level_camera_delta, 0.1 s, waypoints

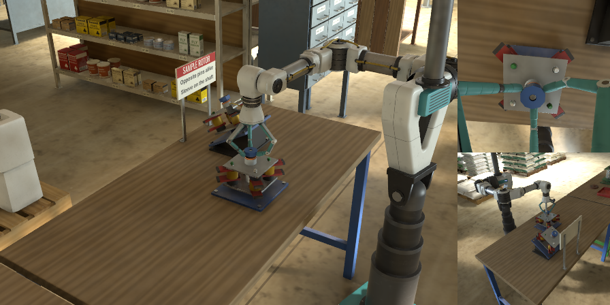R 66 864 1547, 0 100 0, 85 0 53, 42, tips 0 -30 169, 23 13 168, -22 13 168. Base. Camera 988, -1 48 88, 100 1 0

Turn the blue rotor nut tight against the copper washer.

R500500499500567500499t500500500i499501500m500499500 B500500499
